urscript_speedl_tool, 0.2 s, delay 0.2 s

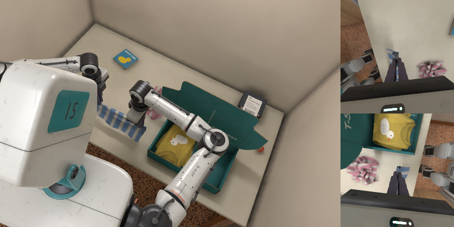R -17 1032 494, 0 100 1, -49 1 -87, 4. L -204 1032 598, 0 100 0, 49 0 87, 7. Base. Camera 1179, 9 88 47, 99 -11 0

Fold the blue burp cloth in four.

speedl(in_tool([0.000, 0.000, 0.000, 0.00, 0.00, 0.00]), a=5) # right
rq_move(251) # right
speedl(in_tool([0.000, 0.000, 0.000, 0.00, 0.00, 0.00]), a=5) # left
rq_move(245) # left
set_base([0.000, 0.000, 0.00])
